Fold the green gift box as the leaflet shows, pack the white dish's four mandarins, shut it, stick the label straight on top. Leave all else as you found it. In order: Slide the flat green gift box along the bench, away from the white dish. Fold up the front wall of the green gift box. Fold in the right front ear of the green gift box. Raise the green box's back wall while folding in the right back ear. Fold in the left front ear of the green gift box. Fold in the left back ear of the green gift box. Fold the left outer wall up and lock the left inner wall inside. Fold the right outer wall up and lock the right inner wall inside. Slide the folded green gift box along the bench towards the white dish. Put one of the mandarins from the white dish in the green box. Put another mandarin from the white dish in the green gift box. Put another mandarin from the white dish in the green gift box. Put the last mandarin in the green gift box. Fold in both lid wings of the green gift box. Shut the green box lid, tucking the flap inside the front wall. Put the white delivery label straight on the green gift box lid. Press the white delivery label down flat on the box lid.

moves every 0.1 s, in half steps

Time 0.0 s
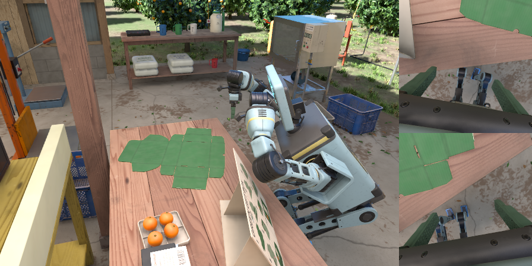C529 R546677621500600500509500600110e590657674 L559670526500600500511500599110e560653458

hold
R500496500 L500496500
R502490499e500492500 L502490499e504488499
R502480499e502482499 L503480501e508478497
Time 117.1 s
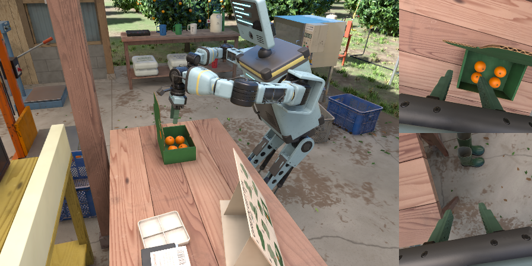C529 R480672701483598495472500596051e545618754 L466651551483598495473500596049e541602510

B494481492
B495484492
B495486494
B496489495
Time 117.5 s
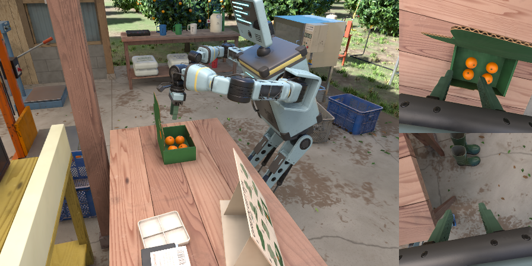C529 R482672710483598495474500597051e549618763 L465651561483598495475500597049e539602520

B497492497
B499495498
hold
hold
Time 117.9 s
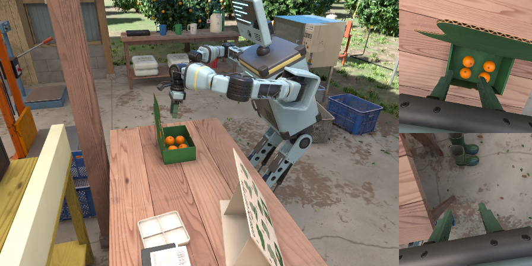C529 R482672713483598495475500597051e550618766 L465651564483598495475500597049e538602523

hold
hold
hold
hold
hold
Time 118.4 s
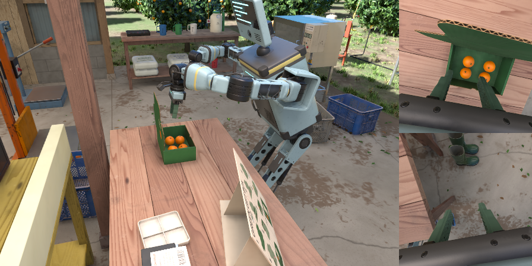C529 R482672713483598495475500597051e550618766 L465651564483598495475500597049e538602522

R482494466493488504500 L508502483504512507500
R466490434487474509500 L515504468507526514500
R457488418486470512500 L517506460509530518500
R459486419486470512500 L516506463508530516500
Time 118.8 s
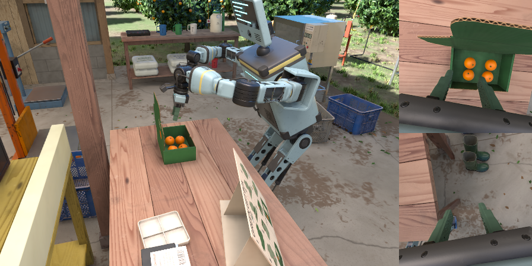C529 R476670702479597486461505592051e543619763 L467651558475597503490495599049e545604512

R460488426483468511500 L515506464507532517500
R460490428483470511500 L513506465507532517500
R461488427484470513500 L513506465508530516500
R463488426484470513500 L511506466508530516500
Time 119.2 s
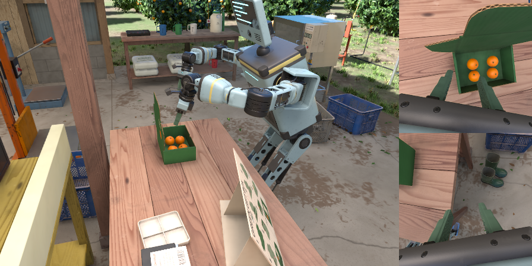C529 R467667686477592469440511579051e533620759 L470652550464592515514490598049e555609501

R462488429486470512500 L510506467509530518500
R462488429485470510500 L510506467509530518500e547518466
R462488429483470511500 L508506468508530516500
R462490429484470513500e457502464 L506506470508532516500
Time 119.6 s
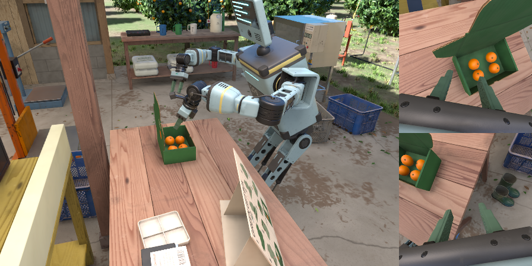C529 R459665670478586454423514562051e524622752 L472653543458586529537487592049e565614494

R464492431486470512500e458506463 L502508470508532516500
R462488429484470513500 L495504467508530516500
R462488429483470511500 L488504467508530516500
R462490429485470510500 L483508471508532516500
